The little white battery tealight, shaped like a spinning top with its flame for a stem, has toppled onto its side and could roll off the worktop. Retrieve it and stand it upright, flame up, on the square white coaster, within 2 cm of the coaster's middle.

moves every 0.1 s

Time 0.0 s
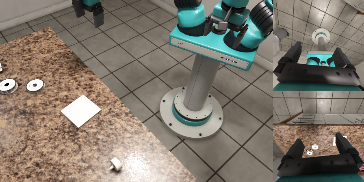C549 R456613434500600500577500437094 L572609403500600500423500563094

R500500500500500500460
R502503493500499500460
R506507483501497500463
R511511471504490499500
R514514463506481498500
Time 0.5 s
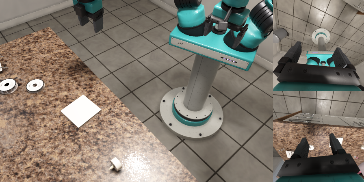C549 R459616425501600504584501446058 L572609403500600500423500563094

R516516460509473498500
R514513465510470500500
R514513466511468501500
R513512467511468502500
R512512467510468503500
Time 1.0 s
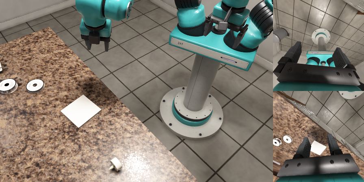C549 R467624405492597522600508502052 L572609403500600500423501563094

R512512466510468504500
R512512465510468506500
R512512465508468507500
R512512464507468508500
R511512464506468509500
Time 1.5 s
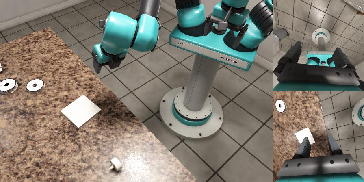C549 R473630386465590525579514560052 L572609403500600500423500563094

R512512463505468510500
R512511462504468511500
R512512461502468512500
R512512461501468512500
R512512460499468511500
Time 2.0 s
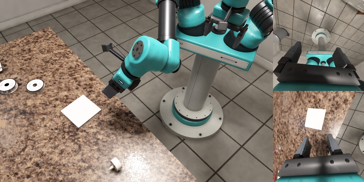C549 R480636365438579500526521594052 L572609403500600500423500563094

R512513458498468511500
R512512459496468511500
R513513458494467510500
R512513457493467509500
R512515455492468509500
